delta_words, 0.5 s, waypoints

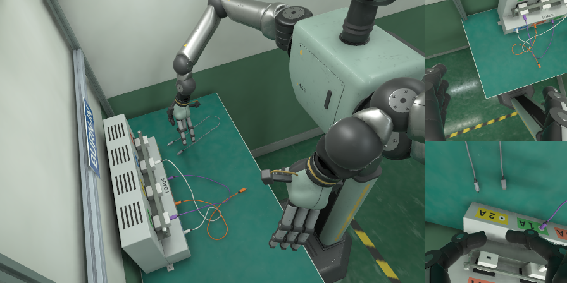R -255 932 873, -35 93 -7, 59 16 -79, 22, tips 0 -21 128, 23 102 129, 0 19 130, -23 103 129. L 87 564 284, -36 93 6, 3 -5 100, 126, tips 0 76 145, 23 -74 147, 0 -74 147, -23 -74 147. Base. Camera 1110, -7 76 64, 100 10 0

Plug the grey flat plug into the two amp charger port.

R left 4 down 144 away 5 ccw 3 tipright 15 close 1t500499500i500500500m500500500r500500500 L left 1 down 1 near 1 tipaway 0 B500500500
